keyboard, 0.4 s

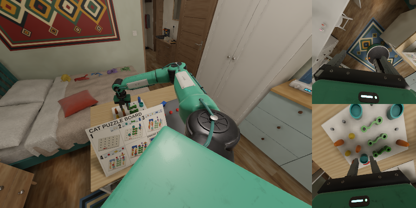R -239 578 565, -2 100 0, 99 2 14, 35. L -643 249 -195, 0 100 0, 57 0 82, 110. Base. Head -55 43. Camera 695, 0 68 73, 100 0 0

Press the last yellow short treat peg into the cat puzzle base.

R> d106 r5 w15 e2 z3
